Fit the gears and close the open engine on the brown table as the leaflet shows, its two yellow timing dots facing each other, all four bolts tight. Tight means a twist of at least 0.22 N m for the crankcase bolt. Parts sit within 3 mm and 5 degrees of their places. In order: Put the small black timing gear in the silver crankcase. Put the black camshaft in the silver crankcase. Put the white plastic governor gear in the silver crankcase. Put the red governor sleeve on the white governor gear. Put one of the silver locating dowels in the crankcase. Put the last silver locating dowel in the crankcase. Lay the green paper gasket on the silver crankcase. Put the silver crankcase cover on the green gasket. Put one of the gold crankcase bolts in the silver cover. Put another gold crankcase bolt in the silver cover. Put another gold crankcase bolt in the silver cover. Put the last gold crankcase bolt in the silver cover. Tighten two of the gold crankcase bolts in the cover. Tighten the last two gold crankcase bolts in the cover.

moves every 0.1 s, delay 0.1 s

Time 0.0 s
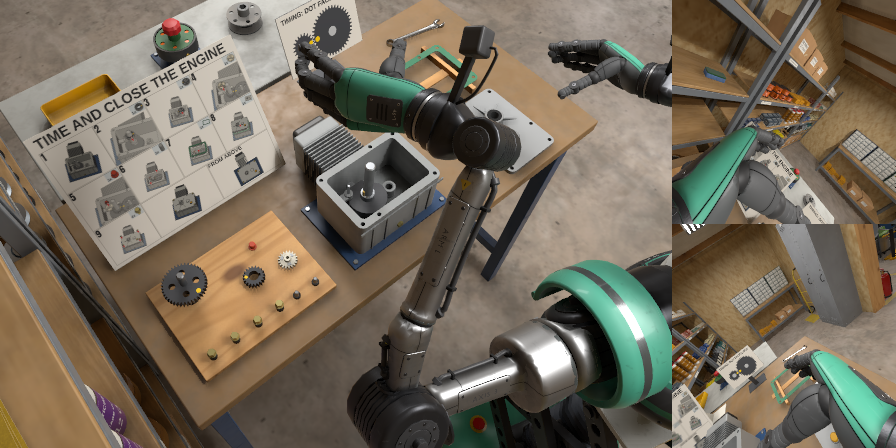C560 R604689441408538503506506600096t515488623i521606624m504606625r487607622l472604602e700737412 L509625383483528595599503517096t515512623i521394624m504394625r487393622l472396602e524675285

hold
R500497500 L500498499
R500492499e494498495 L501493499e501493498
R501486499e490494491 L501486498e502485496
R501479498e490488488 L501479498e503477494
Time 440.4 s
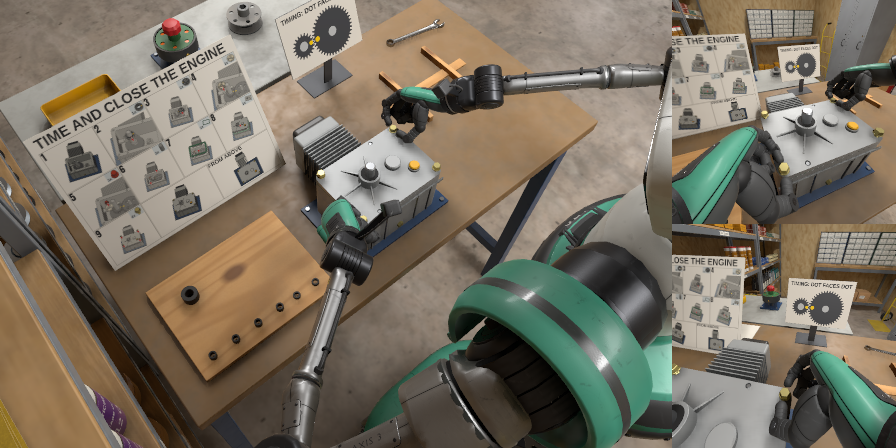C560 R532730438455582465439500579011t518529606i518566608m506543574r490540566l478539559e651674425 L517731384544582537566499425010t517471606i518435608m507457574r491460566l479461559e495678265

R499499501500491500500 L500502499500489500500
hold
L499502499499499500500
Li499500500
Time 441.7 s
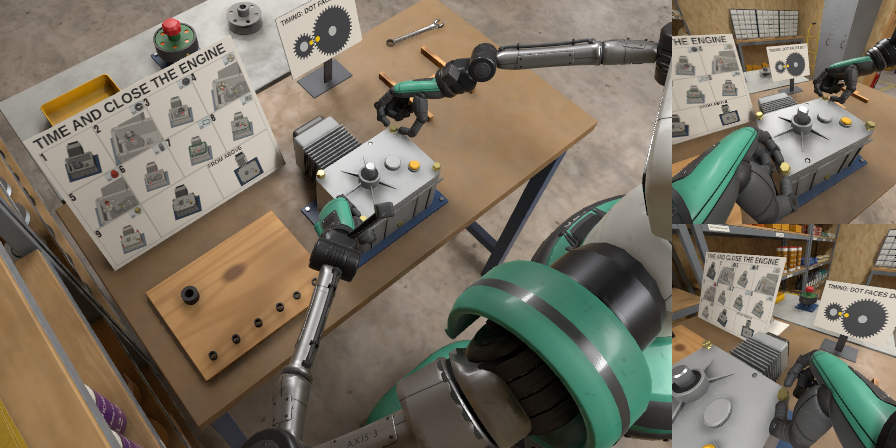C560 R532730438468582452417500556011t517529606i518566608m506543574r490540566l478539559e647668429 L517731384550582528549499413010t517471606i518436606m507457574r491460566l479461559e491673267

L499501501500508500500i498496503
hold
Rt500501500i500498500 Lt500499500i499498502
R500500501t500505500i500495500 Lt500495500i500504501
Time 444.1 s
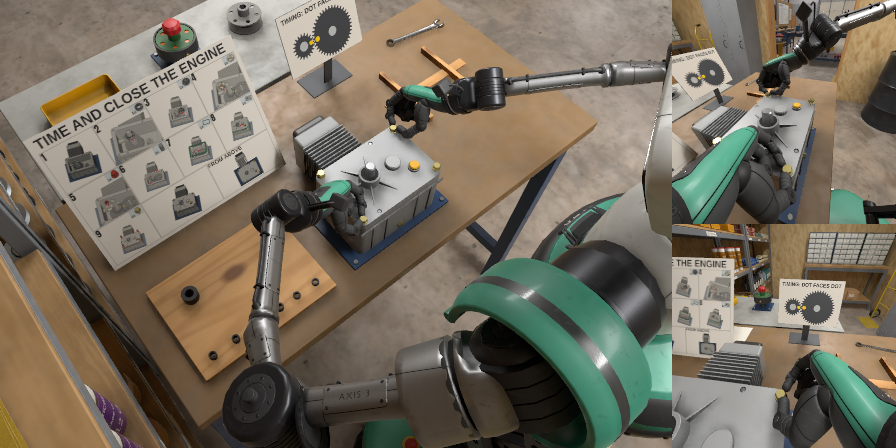C560 R532730439450582471450500587001t517535605i518558609m506544568r490541561l478541555e652673425 L516731385555582487478499403001t518465606i518442608m507456564r490459557l479460552e488675286

L503501499500515500500m500499499r500499499l500499499
Rt501510495i501487491m500501499 L503501499500511500500
hold
Rt503512494i498486491r499500499l501500499
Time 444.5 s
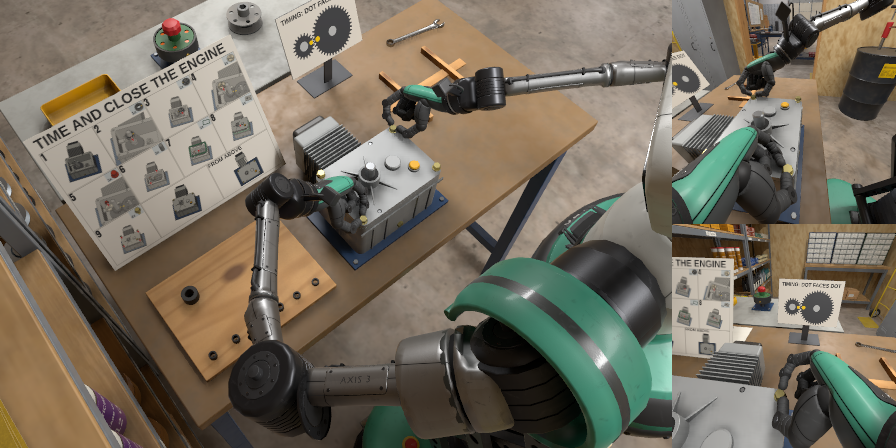C560 R532730439450582471450500587001t517535605i524557608m506544567r490542560l478541554e652673425 L516731385552582477461499408002t519465607i518442608m507455562r490458556l478459551e489676293

hold
R500502498
Rt504514493i503485491m500500499r500501499l500501499
hold
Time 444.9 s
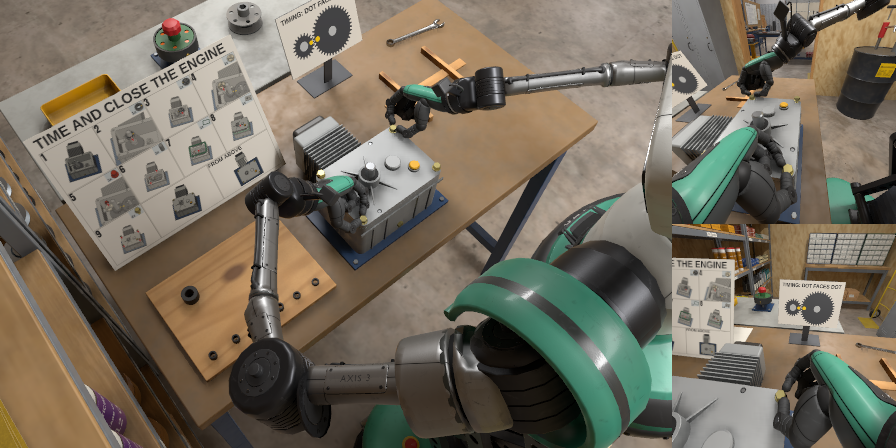C560 R532730439450582472450500587001t516535606i518558608m506544566r490542559l479541553e652673425 L516731385552582477460499408002t519465607i518442608m507455562r490458556l478459551e489676294

R500499499500500500500t504515492i503484490m500500498r500501499 L500499499500500500500
hold
Rt504516491i503483489r500500499l500500499
hold
R500499499t504517489i503482488m500500499r500500499l500500499 L500499499500500500500
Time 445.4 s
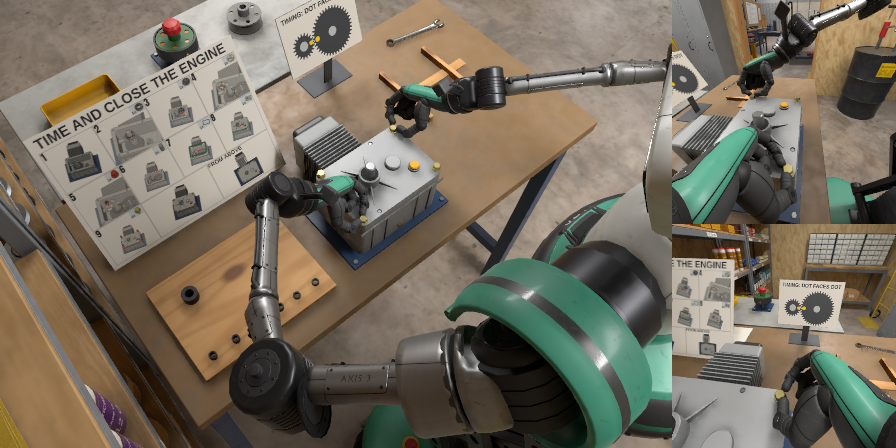C560 R532730439450582472450500587001t517535606i519557608m506544564r490543557l478542552e652673425 L516731385552582477460499408002t519465607i518442608m507455562r490458556l478459551e489676294

hold
Lt500482487r500499500
hold
Rt504516492i503484490r500501499 Lt500484490i503515491
Rt502507496i501493496r500500499 Lt500493496i501507497
Rt500499500i501500500r500499500 Lt500501500i500500499r500501500
Ri500501500r500500501 Li500499500
Rt500498500i500502500 Lt501503500i500498500
R500500499t500497500i499503500 Lt501504500i500497500
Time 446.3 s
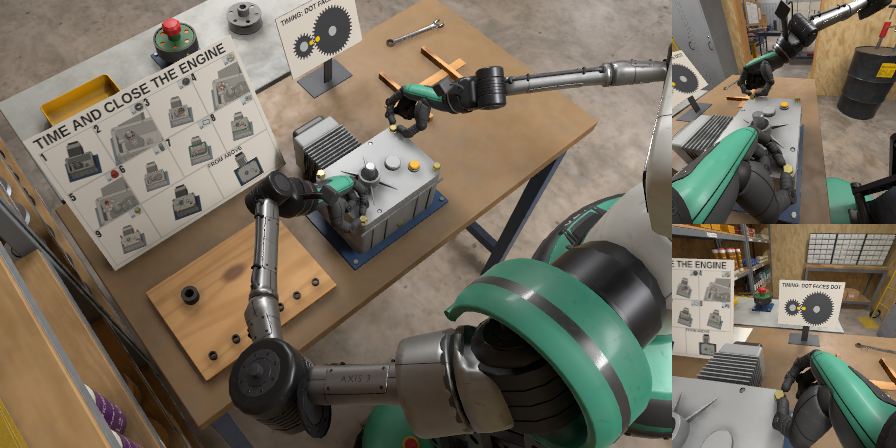C560 R532729439450582471450500587002t517534606i519558608m506544563r490542557l478542551e652673425 L516731385552582477460499408003t519466607i518441608m507455562r490458556l478459551e489676294

Rt500495500i499506500m500500501 L500500500t500505501i499495500m500500501
Rt500495501i499507500m500499505r500498503l500500503 Lt499504501i499495500m500501505r500502503l501502503
Rt500497500m500500506r500499503 Lt498503500m500501506r500501506l500502505
Rm500500506r500497504l501497504 Lt499501499i500498500m500500506r500501505l500501504
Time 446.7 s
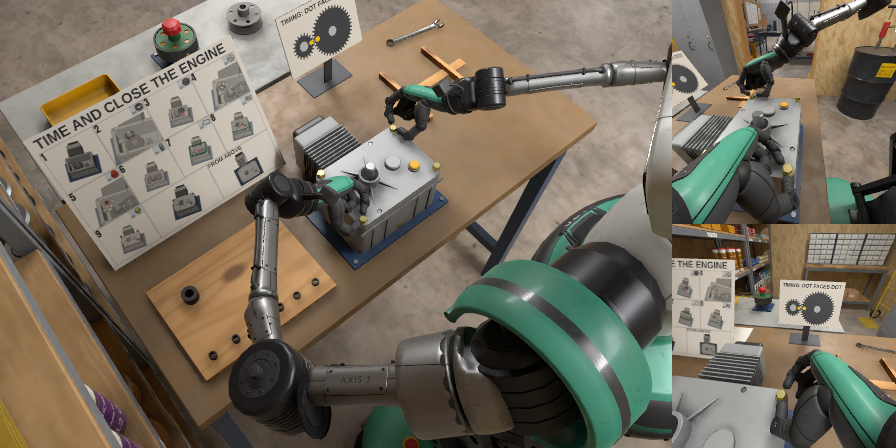C560 R532729439450582471450500587010t517529606i518564608m506544565r490542558l478541552e652673425 L516731385552582477460499408010t519471607i518436608m507455564r490459557l478459551e489676294

Rm500500506r500498504l501498504 Lm500500506r500500503l500500502
R500501498500495500500i500500499 L501500498501495499500m500501505r500500503l500500503
R499502497500488500500r500500502l500500503 L503501495501488499500r500500504
R499502498499484500500m500500501r500500502 L503502494500482499500m499500502r500500504
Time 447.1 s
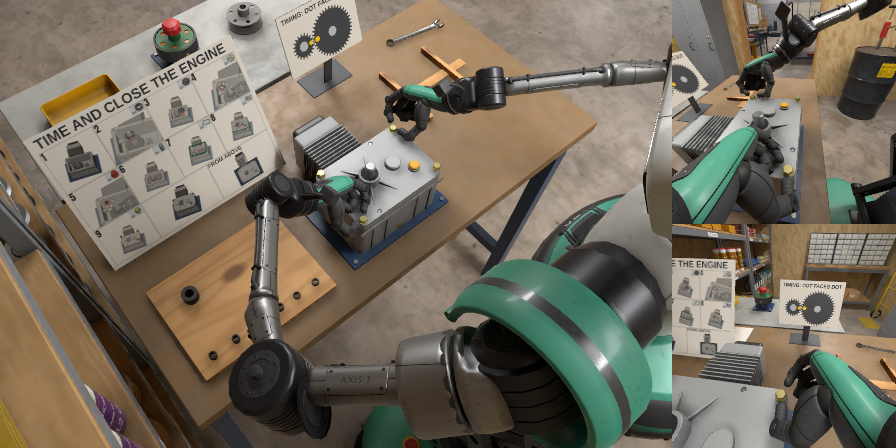C560 R532730438451582470448500585012t517528606i518566608m506544573r490539563l479539557e652673426 L516731385553582478462500407011t518472606i518434608m507456572r490460562l478461556e489676293

R499500499499483500500 L502502495500480499500r500500505l501500502
R500500500500484500500 L500502497500480500500m500500501
R500500502500484500500r500501501 L500502497499480500500
R499500502500483500500 L500502497499480499500
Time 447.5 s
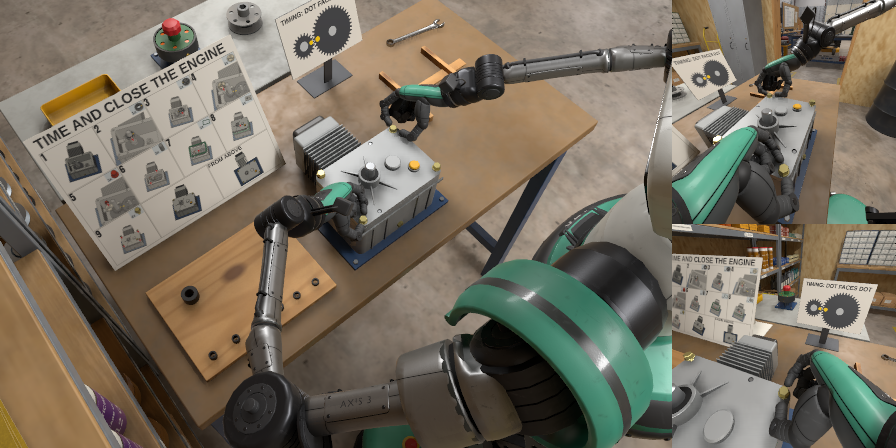C560 R532730437459582460430500572012t517528606i518566607m506544574r490539565l478539559e650667429 L517731384557582493487501401011t518472606i518434608m506456574r490460569l479461559e488675282

R499500502500484500500t500501500 L500502498499480499500
R499499500500488500500 L500501498500480500500r500500499
Rt500501501 L501501498500480500500r500500498
Rt500500501 L501501497500480500500
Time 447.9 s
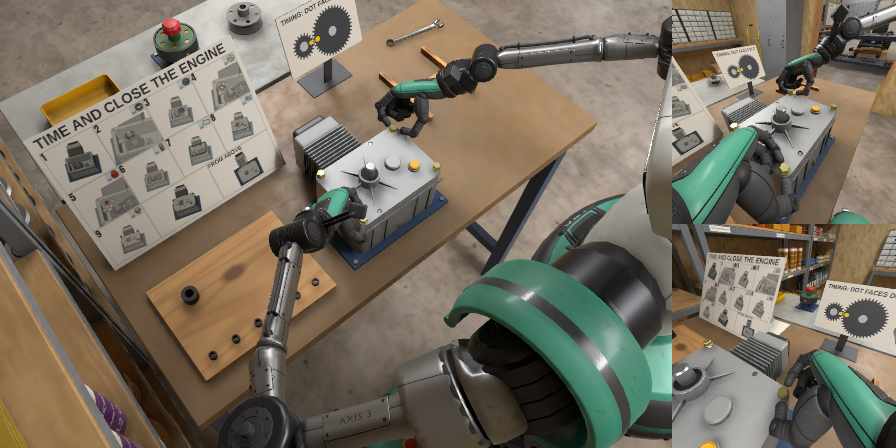C560 R532730438469582452416500555011t518529606i518566607m506544574r490540566l478539559e646665430 L517731384556582511518500402011t518472606i518435608m506457574r490460568l479461559e488671273

L501501498500480500500i499500500r500500498
L501501498500480500500
L502501498500480499500
L501501498500480500500e509511490
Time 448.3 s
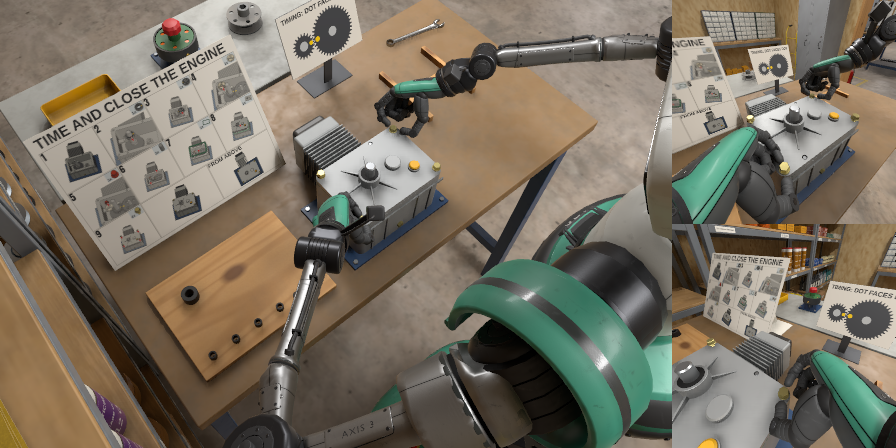C560 R532730437469582452416500555011t518529607i518566607m506544574r490540566l478539559e646666430 L517731384551582526545501410011t518472606i517435607m506457574r490460566l479461559e490672267

Rt500500499 L501501499499480500500
L501501499499480500500
L501501499500479500500
L500501499500479500500i499499501
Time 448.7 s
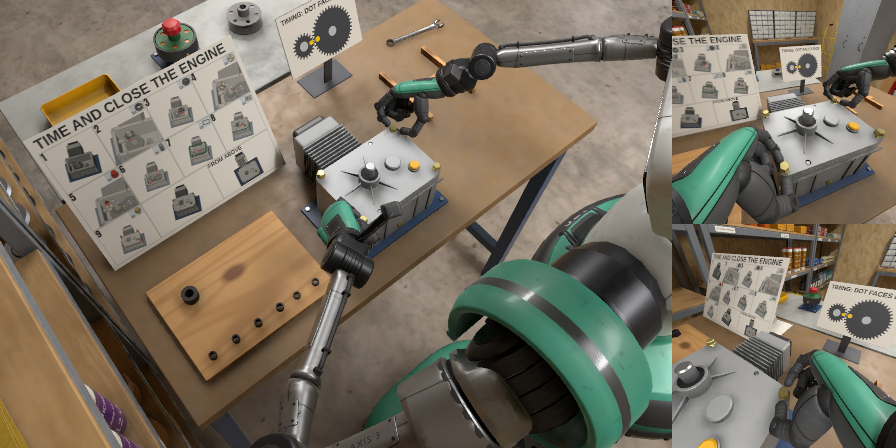C560 R532730438469582452416500555011t518529606i518566607m506544574r490540566l478539559e646666430 L517731384543582539567500426011t518472606i517435607m506457574r490460566l479461559e495678264

L500501499500480500500
L501501499500480500500
L501502499499480501500
L501502500499479500500
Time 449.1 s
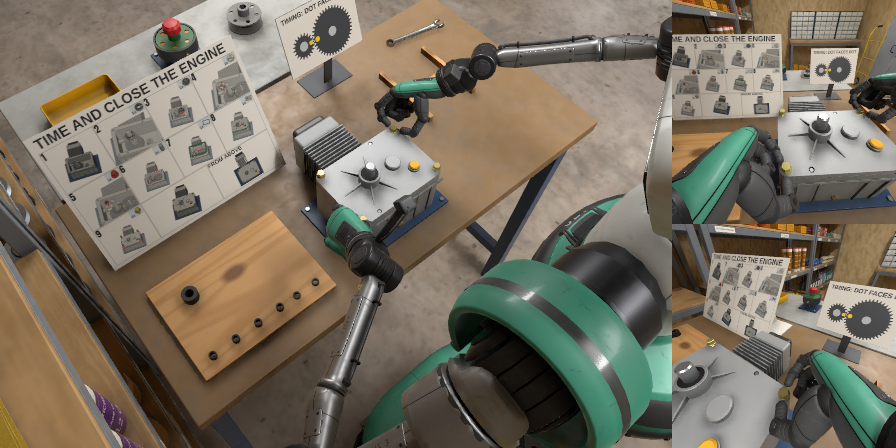C560 R532730437469582452416500555011t518529606i518566607m506544574r490540566l478539559e646666430 L517731384532581549583500444011t518472606i517434608m506457574r490460566l479461559e499684264

L501502500499480500500e517522510
L501501499500486500500
hold
L500501500499498500500
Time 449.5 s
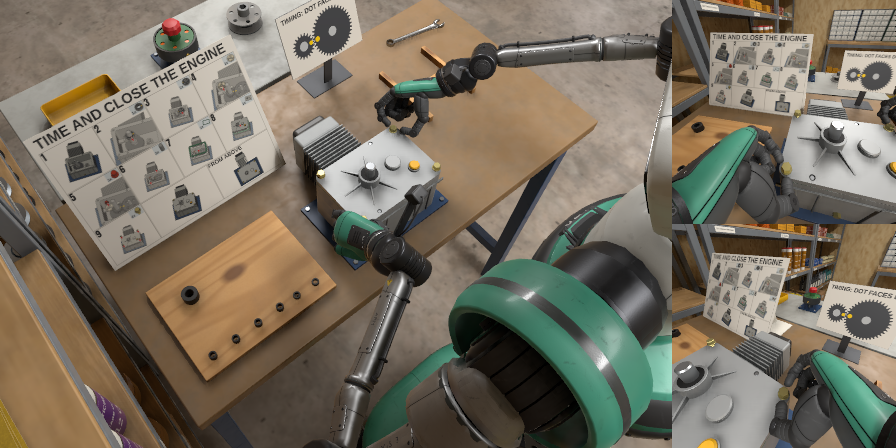C560 R532730438469582452416500555011t518529606i518566607m506544574r490540566l478539559e646665430 L517731384519581555594500467011t518472606i517434608m506457574r490460566l479461559e506692267

Li500501500
hold
hold
hold
R501500501
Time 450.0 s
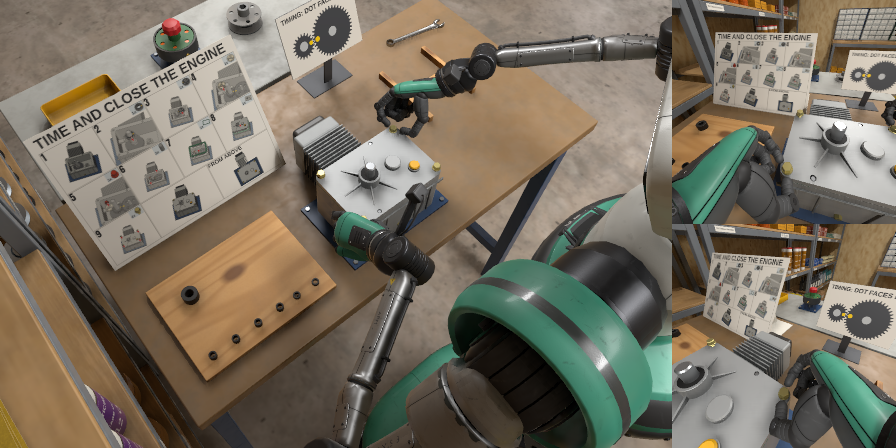C560 R532730437469582452416500555011t517529606i518566607m506544574r490540566l478539559e646665430 L517732384518582555595500469011t518472606i517434608m506457574r490460566l479461559e506693268

hold
hold
hold
R501499500500504500500 L500501501500504500500
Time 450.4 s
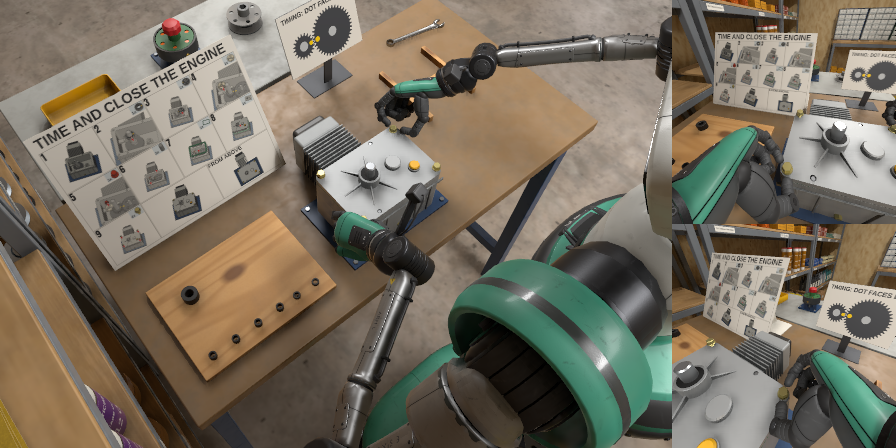C560 R532730438469582452416500555011t518529606i518566607m506544574r490540566l478539559e646665430 L517732384518582555595500469011t518472606i517434608m506457574r490460566l479461559e506693268

R501499500500509500500 L500500502500508500500
R500499500501511500500 L500500502
R499499500500511500500e503493502
R500499501500507500500
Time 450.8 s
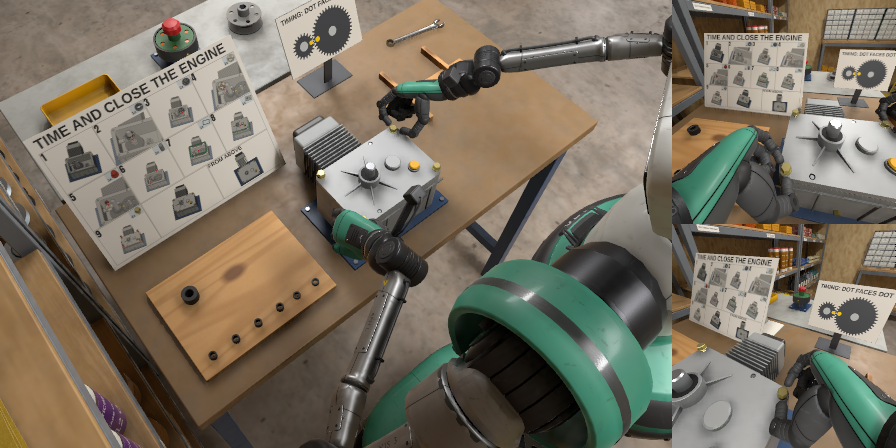C560 R532730438464582456423500564011t518529606i518566607m506544574r490540566l478539559e648664430 L517731384522582553593500462011t518472606i518435607m506457574r490460566l479461559e504691267

hold
R500500500
Rt500502500i500498500 Lt500497500i500502501
Rt500505500i500496500 Lt500495500i501505500
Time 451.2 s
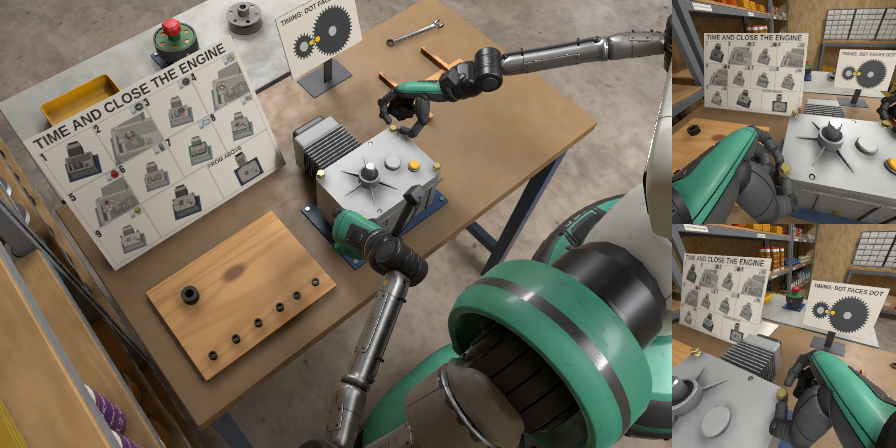C560 R532730438462582458426500567011t518529606i518566607m506544574r490540566l478539559e648663431 L517731384522582553593500462011t518472606i518435607m506457574r490460566l479461559e504691267

Ri500495500
Ri500495500 Li500505500
Ri501495500 Lt500498500i500499500
Rt500501500i501495500 Lt500500498i500503498m500500499
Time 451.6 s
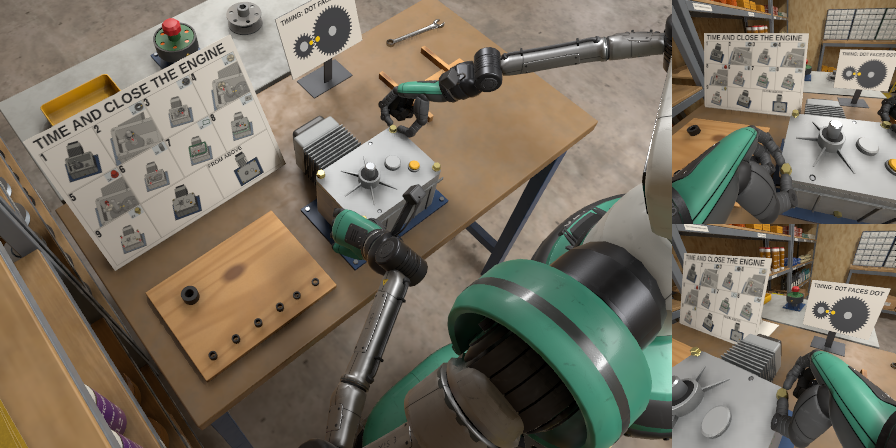C560 R532730438462582458426500567003t518534606i518561608m506544574r490540566l478539559e648663431 L516731384522582553593500462004t518467606i518439608m506457574r490460566l479461559e504691267

Rt500502500i500501500 Lt500500498m500500498r500500498l500500499
Rt500503500 Lt500499499i501505499m500500497r500500497l500500498
Rt500499500i500498499
Rt501505497i502491496m500500499r500500499l501500499 Lm500500498
Rt502511494i503486493m500500497r500500497l501500497 Lt500498499i500505498r500499499l500500499
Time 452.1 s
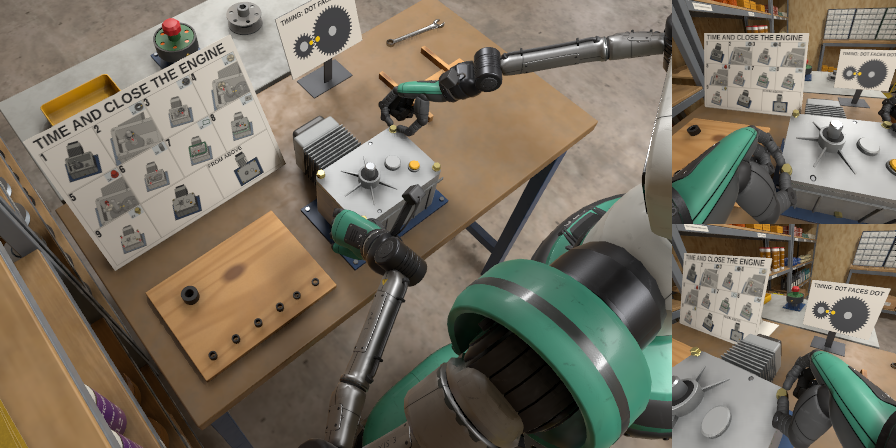C560 R532730438462582458426500567002t517535606i518560608m506544574r490540566l478539559e648663431 L516732384522582553593500462002t518465605i519440607m506457571r490460564l479461558e504691267

Rt502512493i503485492 Lt500497499i500506498m500500499r500499498
R500500498500501500500t501514492i501484490m500500497r500500497l501500497 L502500500500501500500i501506498m500500499l500500499
R501500498500506500500t502516490i501482488m500500497r500500497 L502500500500506500500t500497499m500500499
R501501498500511500500t503517489m500500497l500500498 L501500500500511500500t500496499i501507497m500500499l500500499
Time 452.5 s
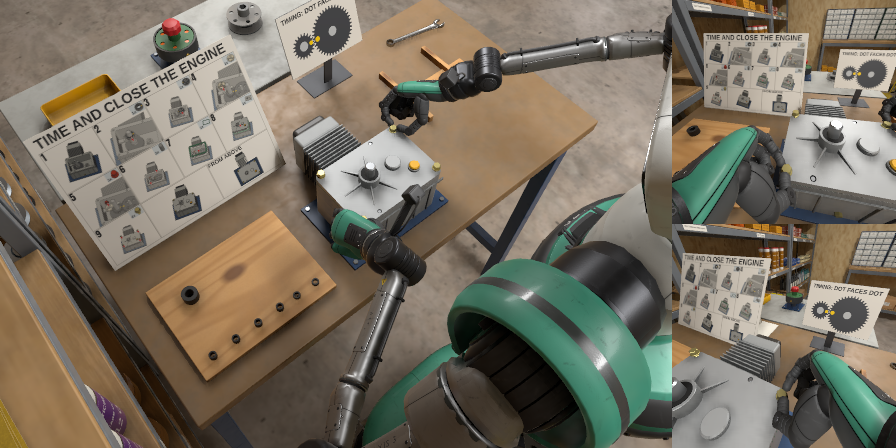C560 R532730438461582458427500568001t517535606i518559608m507544570r490540562l479539556e648663431 L516731384522582553592500461001t518465605i518441607m507457570r490459562l478461557e504691267

R501501497500514500500m500500497r500500497l500500498 L501500501500513500500
R501501497500514500500t503517490m500500497l500500498 L502500501500513500500t500495498i501508497m500500499r500500499
R501501498500515500500m500500497r500501497l500501498 L502500501500514500500t501494497i502509496l501499499
R501501498500515500500 L502500501500514499500t501493497m500500499
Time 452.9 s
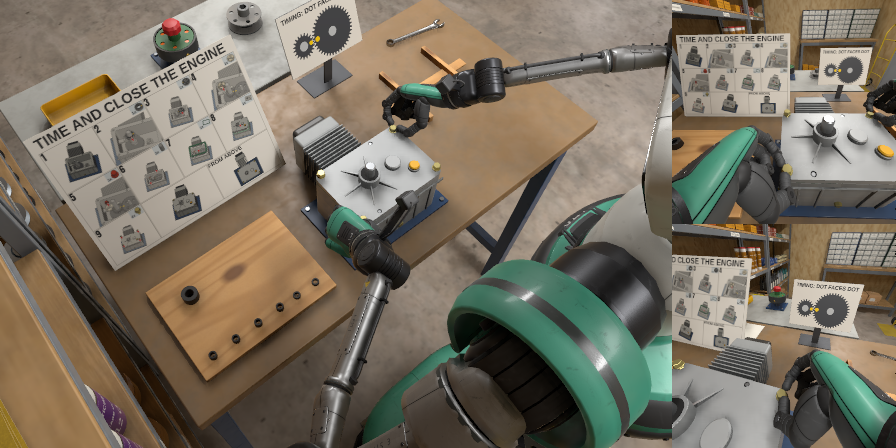C560 R532730438454582466441500580001t516536605i519559608m507544566r491540559l479539553e651667428 L516731384530582548584501446001t518465605i518441607m507457569r490459561l478460556e500686265

R501501498500515500500m500501497l500501499 L502501501500514499500t501492496i502510495r499500499
R501501498499515500500r499501499l500501499 L502501501500514500500m500500499l500500499
R500501498499515500500 L503500501500514500500t500491495i501511495r500499499
R500501498500514500500 L503501501500514500500t500490495i502511495m500499499
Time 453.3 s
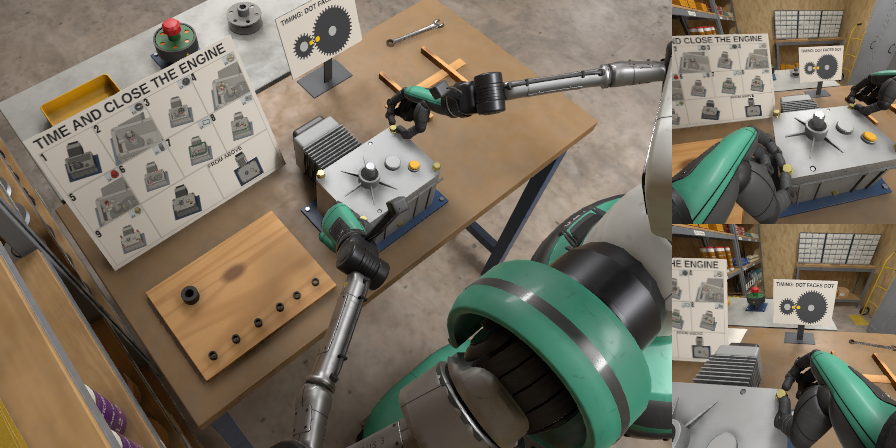C560 R532730439448582476458500591001t516536605i519559609m507545563r490541557l478541552e652673426 L516731384539582542572500431001t519465606i518441607m507456568r490459560l479460555e496680265

R500501498500510500500t505516491i504481487r500501499l500501499 L503501501500514499500
L503501501500513499500t500489494i502512494m500500499r500500499l500500499
L504500501500509500500
Lt501487493i503513494m500500499
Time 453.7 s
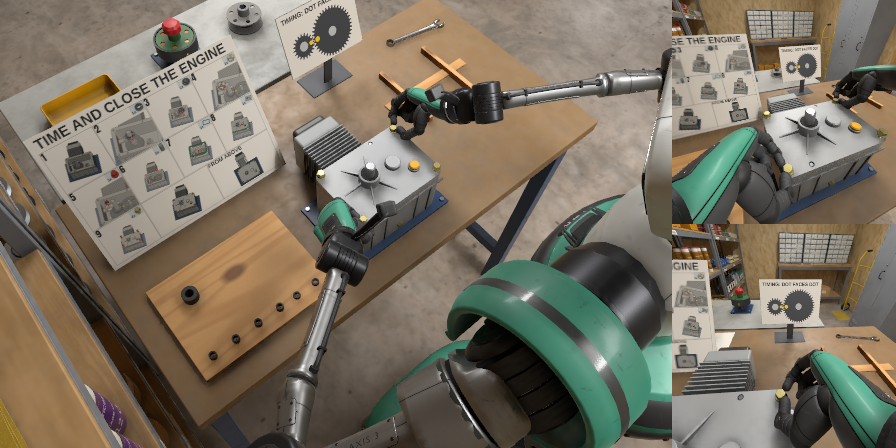C560 R532730439446582482469500595001t516536605i518559609m507545563r490542556l478542551e651676424 L516731384546582534559500419001t518465606i518442607m507456567r490458559l478460554e492674266

hold
L505500501t500486492i501515492m500500499r500499499l500499499
hold
Lt505485492i495516490m500500498r499499499
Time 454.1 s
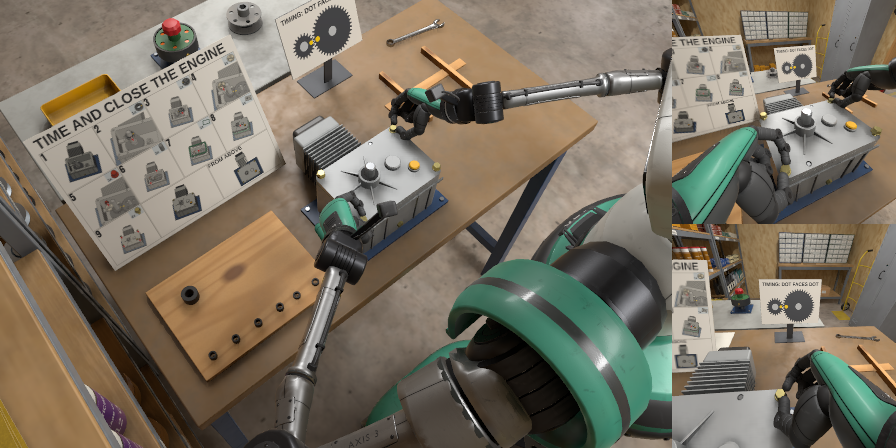C560 R533730439446582482469500595001t516536606i518559608m507545563r490542556l478542551e651676424 L517731385547582534558500418000t514464605i524442608m507456566r490458558l478459553e492674266

hold
L499501499500500500500t507484490i501518488m500499499r500500499l501500499
hold
Lt505482488i503519488m500500499r500500499
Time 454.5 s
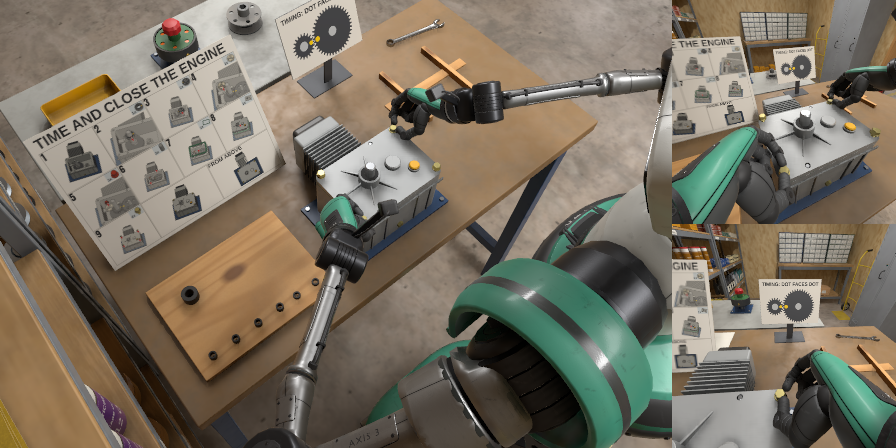C560 R533730439446582482469500595001t517536606i518558608m507545563r490542556l478542551e651676424 L517731385547582534557501418001t517465607i519441608m507455564r490458557l478459552e492674266

hold
L500500499500500500500
hold
hold
R498501498
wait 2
Lt502481487m500499499r500499499l500499499
hold
Rt503513493i503485490r500501500 Lt502484490i503515491
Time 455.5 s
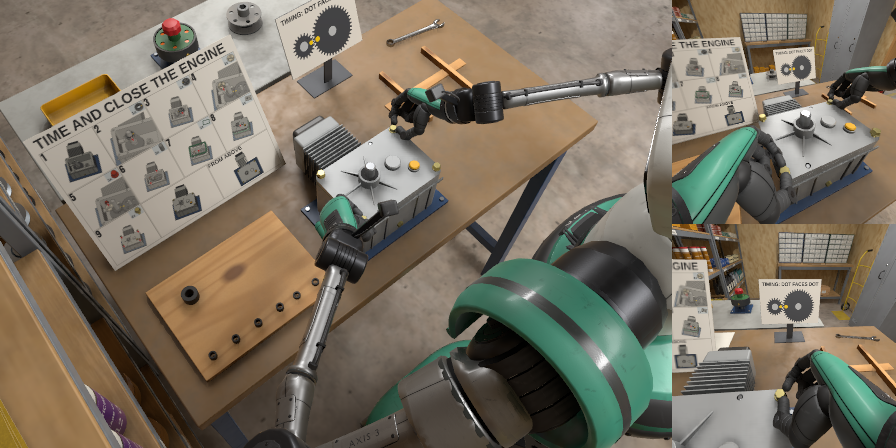C560 R533730439446582482469500595001t517536606i518558608m507545563r490542556l478542551e651676424 L517731385547582534557501418002t519465607i518442608m507455563r490457556l478458551e492674266

Rt501505498i501494497 Lt500494496i501506497m500501501l500501500
Rt500499500i499500500r500499500 Lt500501500i499500500r500501501l500501501
Ri499501500r500499500 L500500500t500502500i499499500
Rt500497500i500502500 Lt500503501i500498500
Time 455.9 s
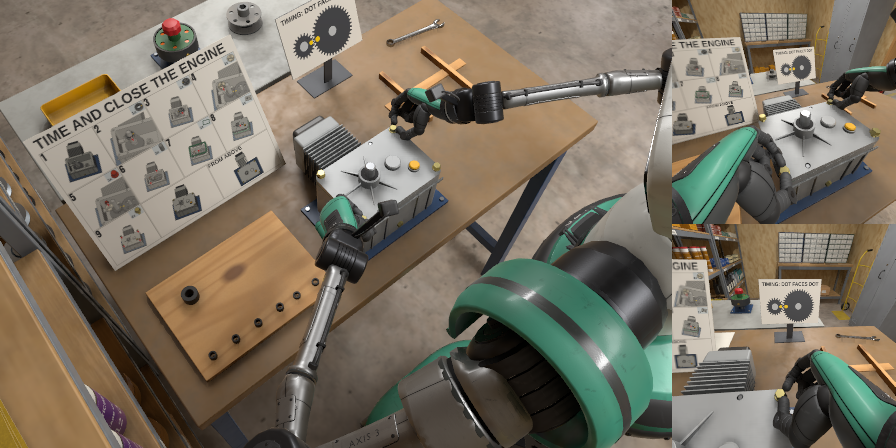C560 R532730439446582482469500595002t517535606i518559609m507545563r490542556l478542551e651676424 L517730385547582534557501418002t519466606i518441608m507456563r490458557l478459552e492674266

Rt500497500i500503500 Lt500503501i500497500
Rt500494500i499506499m500500501r500500501l500500501 Lt500505500i499494500m500500501r500500501l501500501
Rt500496501i499506499m500499505r500500503l500498504 L500499500m500501505r500500503l500500503
Rt500497501m500498507r500499503l500499503 Lt499503500m500501507r500501504l500500503
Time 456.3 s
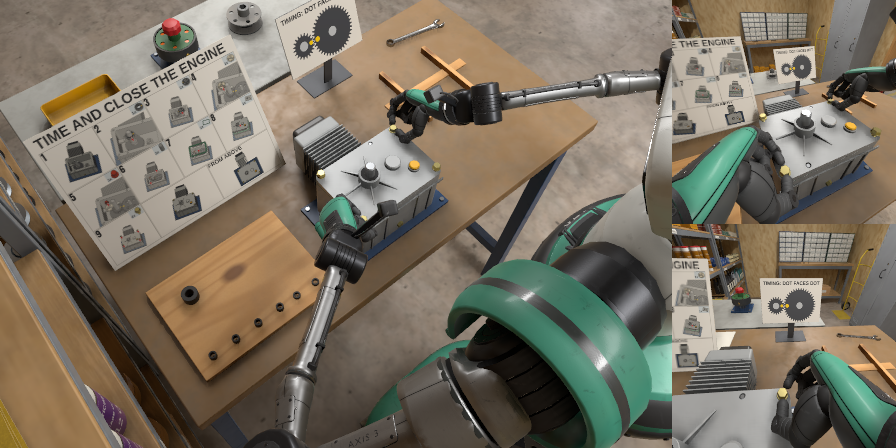C560 R532730438446582482469500595010t517530606i517565608m507544565r490542557l478541552e650676424 L517731385547582534558501418010t519471607i517435608m507456565r490458558l478459553e492675266

Ri500501500m500499507r500499507l500499504 Lt499501500m500501507l500501503
R500500500500499500500i500499500m500500506r500499505l500500503 L500500500500499500500m500500505r500502504
R499500500500494500500r500500504l500500503 L500502498499493500500m499499504l501502503
R498501500500487500500r500500502 L501504496498486499500r500501503l501501503
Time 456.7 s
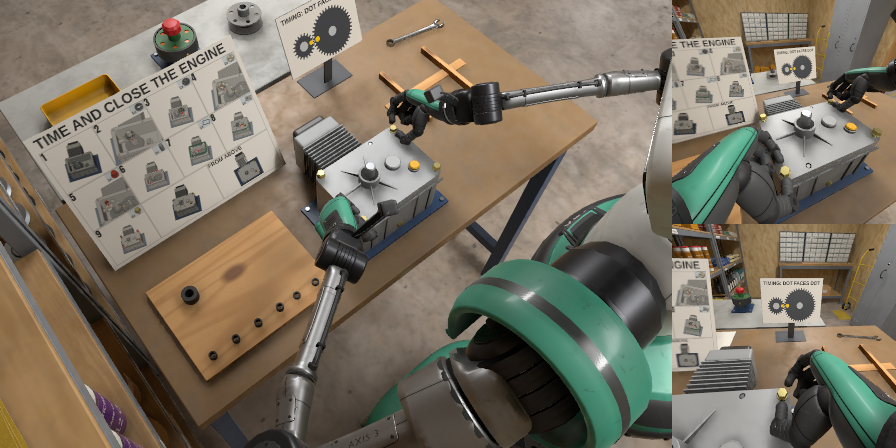C560 R532730438446582481468500595011t517529607i517566608m507543572r490540563l478540556e650676424 L516731385546582534558501419011t518472607i517434608m507457572r490460563l478460556e492675266

R499501501500483500500m500500501r500500502l501500502 L501504496499482499500r500500502
R500501501500483500500l501498503 L501503497500481500500r500500502l500500502
R500500501500483500500t500499500 L501503498500481500500
R500500501500482500500l500499501 L501503499499481500500
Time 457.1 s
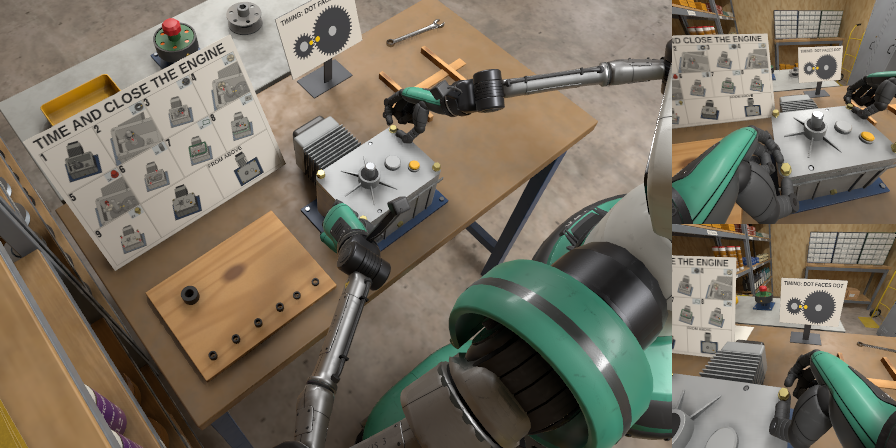C560 R532730438453582468445500583011t518529606i517566608m507543574r490540566l479539560e651671427 L517731384536582545578500438012t518472607i518434608m506456574r490460566l478461559e498682264

R500500501500482500500 L501503499499481500500
R499500502499483501500e491478510 L501503499499481500500
R499499502500489501500 L501502499500487500500
Rl501500500
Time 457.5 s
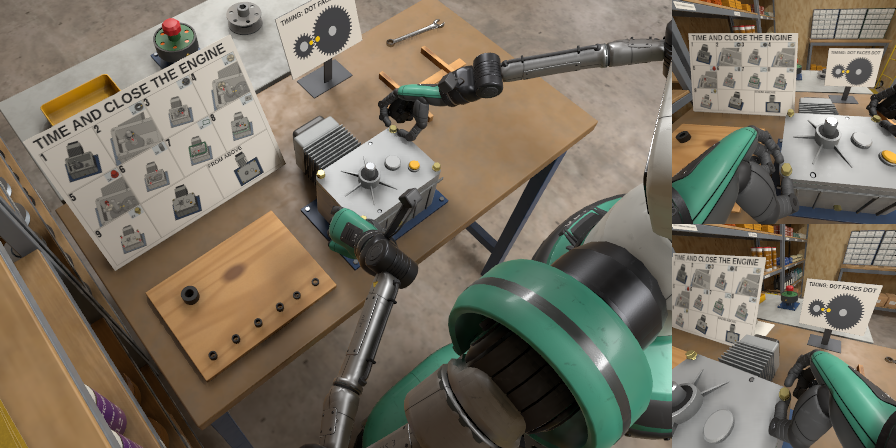C560 R532730438460582459428500569011t518528606i517566608m507543574r490540566l478539560e648663430 L516731384524582552591500458011t518472607i518435607m506456574r490460566l478461560e504690266

hold
hold
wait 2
R501500500499504500500 L500502500499507500500
R502500501499507500500 L499502500499513500500
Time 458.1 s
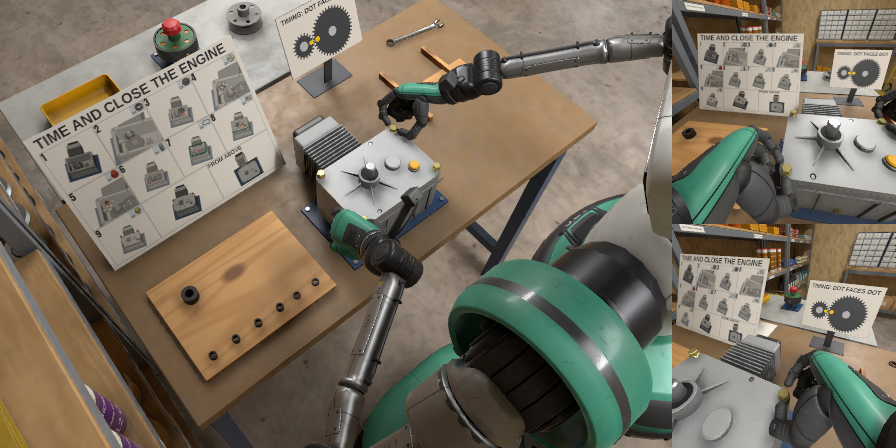C560 R532730438460582459428500569011t518528606i517566608m507543574r490540566l479539560e648663430 L516731384524582553591500458011t518472607i518435607m506456574r490460566l478461560e504690266

R502500501500506500500 L499502500499517499500
L499502501499518499500
L499502501499518500500i499498502
R499500500 L499502501500516500500
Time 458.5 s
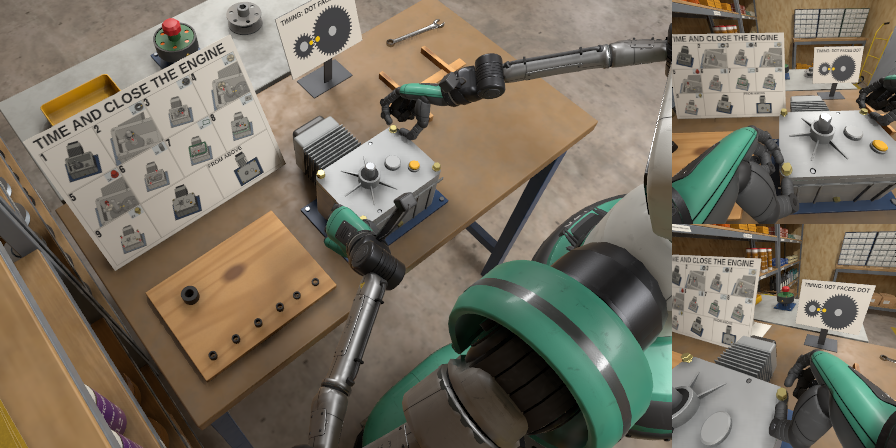C560 R532730438458582461433500574011t518528606i517566608m507543574r490540566l479539560e650665429 L516731384535582545579500438011t518472607i518435607m506456574r490460566l478461560e498682264

L500502501500511499500
hold
L500502500
Rt500503500i500497500 Lt500497500i500501501
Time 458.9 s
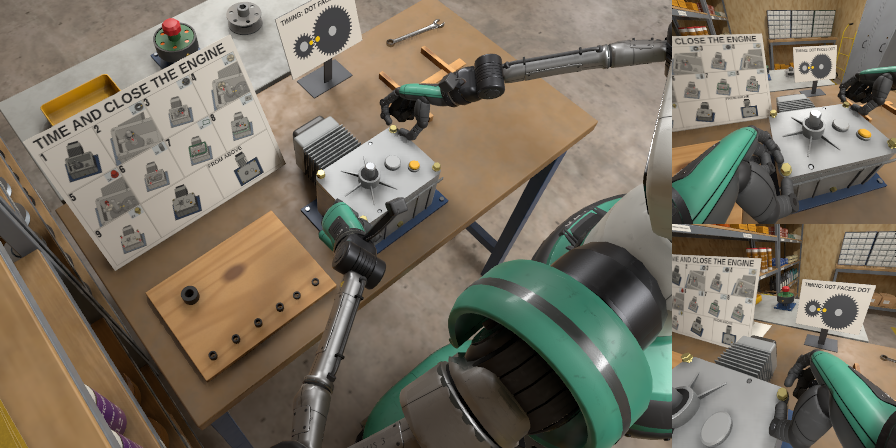C560 R532730438458582461433500574011t518528606i517566608m507543574r490540566l479539560e650665429 L516731384541582541571500429011t518472607i518435607m506456574r490460566l478461560e496679264

Rt500505500i501495500 Lt500495500i501504501
Li501505500
Ri501495500 Lt500497500i500505500
Ri500495500 Lt500503499i500505500
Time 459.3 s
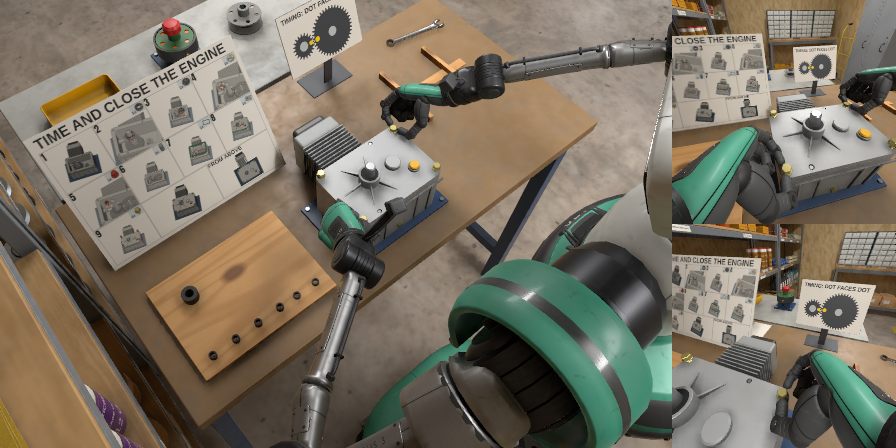C560 R532730438458582461433500574005t518532606i518562608m507543574r490540566l479539560e650665429 L516731384541582540571500429006t518468607i518438608m506456574r490460566l478461560e496679264

Rt500502500i499500500 Lt500499498i500503499
Rt500503500i500501500 Lt501491495i502509495m500500498r500499498l501500498
Rt500503500 Lt501493497i501506496m501500497r500500497l501500497
Rt500502498i501495498 Lt501494498i501508497m501500497r500500497
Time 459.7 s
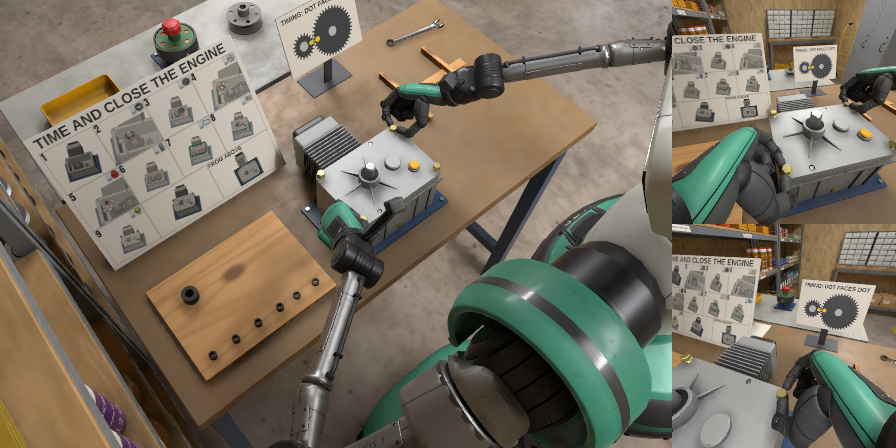C560 R532730438458582461433500574003t517534606i518560608m507543574r490540566l479539560e650665429 L516731384541582540571500429002t518466605i519441607m506456574r490460566l479461559e496679264

Rm500500499r500500499l500500499 Lt501494498i501509496m500500497r500500497l500500498
R500500500500501500500m500500498r500500498l500500498 L502501499500501500500t501493498m500500497l500499498
R500500499500505500500t501502499m500500498 L502502499500506500500t501492497i502511495m500500497r500499498
R501500498500510499500t501503499i501496498m500500498r500500498l500501498 L502502499499510500500t501491496i502512494r500499498l500499498
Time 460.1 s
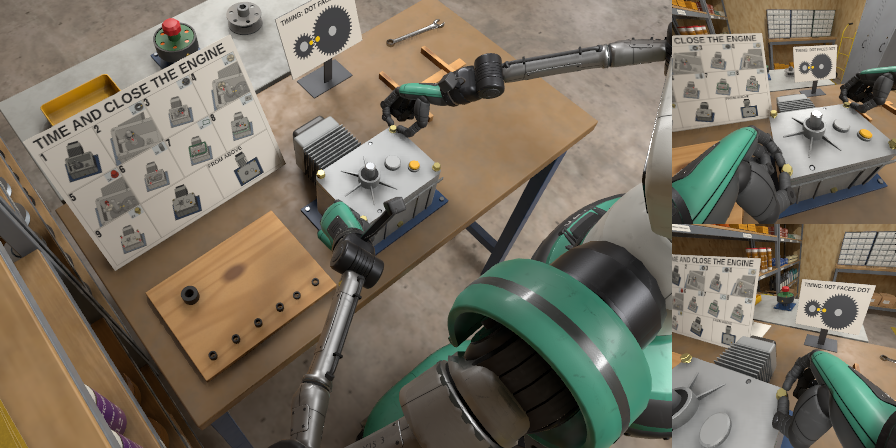C560 R532730438457582462433500575001t517535605i519559607m507543572r490540564l479539558e650666429 L516731384541582540570500429001t518464605i518441607m506456569r490460561l479460555e495679264

R501500498500513500500t501504499i501495498m500500498 L502502500499513500500m500500498
R501500498500514500500t501505499i501494498r500501498l500501498 L502502500499514500500t501490495i503513494r499499498
R501500498500514500500t501505498m500500498 L502502500500514500500e489486508
R500500498500514500500t502506498i501492496 L503502500500514499500t500489494i501514493m500500499l500500499
